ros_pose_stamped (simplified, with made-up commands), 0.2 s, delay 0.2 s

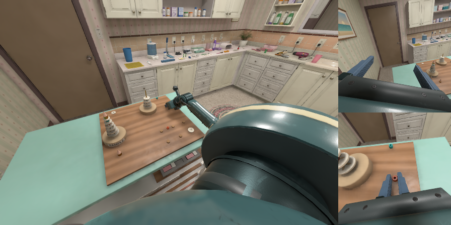R 570 -492 889, 78 -4 -63, -5 -100 1, 17. L 338 367 1315, 93 -35 -7, -35 -86 -38, 110. Base. Head -43 40. Camera 91 -58 1362, 56 -52 -64, -68 -73 0
right_pose: {position: {x: 0.5696, y: -0.4922, z: 0.8892}, orientation: {x: 0.902, y: -0.019, z: 0.430, w: 0.013}}
right_gripper: {position: 0.0169}
left_pose: {position: {x: 0.3379, y: 0.3674, z: 1.3151}, orientation: {x: -0.680, y: 0.268, z: -0.682, w: 0.009}}
left_gripper: {position: 0.1100}
base: {forward: 0.0000, left: 0.0000, turn_left: 0.000}
head: {pan: -0.752, tilt: 0.698}

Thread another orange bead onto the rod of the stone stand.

right_pose: {position: {x: 0.5696, y: -0.4922, z: 0.8942}, orientation: {x: 0.903, y: -0.019, z: 0.430, w: 0.013}}
right_gripper: {position: 0.0122}
left_pose: {position: {x: 0.3376, y: 0.3672, z: 1.3150}, orientation: {x: -0.680, y: 0.268, z: -0.682, w: 0.009}}
base: {forward: -0.0001, left: -0.0001, turn_left: 0.000}
